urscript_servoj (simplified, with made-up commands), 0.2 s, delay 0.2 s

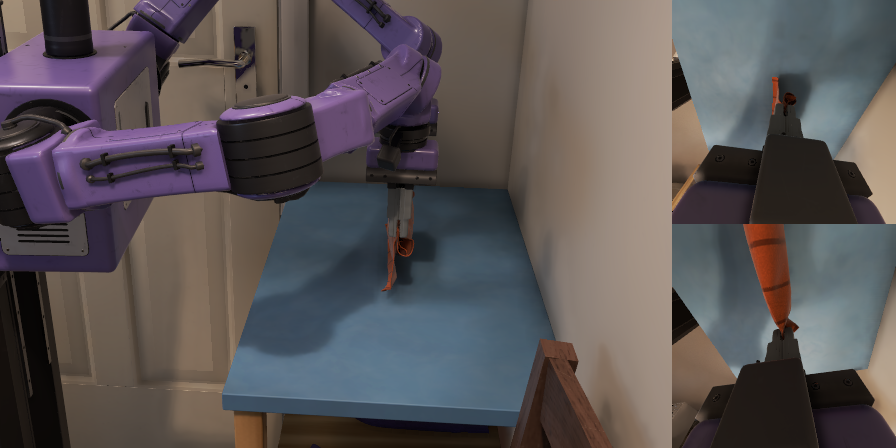R joints 104 23 82 91 -43 -106 17, 497 -32 901, 0 0 -100, 99 -10 0, 4. L joints 145 15 23 97 -12 -68 132, 521 182 901, 0 0 -100, 99 -11 0, 4. Torso joints 638. Base. Camera 402 -1087 1377, 1 91 -41, 100 0 2
right: servoj([1.8215, 0.3939, 1.4322, 1.5910, -0.7533, -1.8478, 0.2900])
right: rq_move(244)
left: servoj([2.5281, 0.2681, 0.4044, 1.6951, -0.2087, -1.1793, 2.2955])
left: rq_move(244)
set_torso([0.638])
set_base([0.000, 0.000, 0.0000])

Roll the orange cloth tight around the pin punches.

right: servoj([1.8083, 0.4303, 1.4075, 1.7276, -0.8126, -1.7782, 0.3520])
right: rq_move(255)
left: servoj([2.5694, 0.2961, 0.3817, 1.8455, -0.2907, -1.0664, 2.3171])
left: rq_move(249)
set_torso([0.637])
set_base([0.000, 0.000, -0.0003])
